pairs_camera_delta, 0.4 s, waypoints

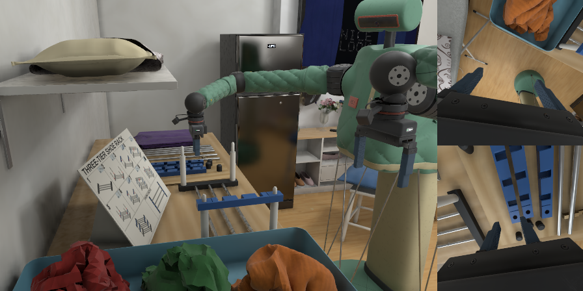R -95 24 1519, 0 96 29, -20 -29 94, 42. L 347 56 766, 1 95 30, -40 -27 88, 110. Base. Camera 590, -1 -95 -30

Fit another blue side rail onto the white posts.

R: position x=-39 y=-5 z=+104 rotation rx=+0.5 ry=+0.4 rz=+0.3 | L: position x=+0 y=+0 z=+0 | base forward=+0 left=+0 turn_left=+0.0
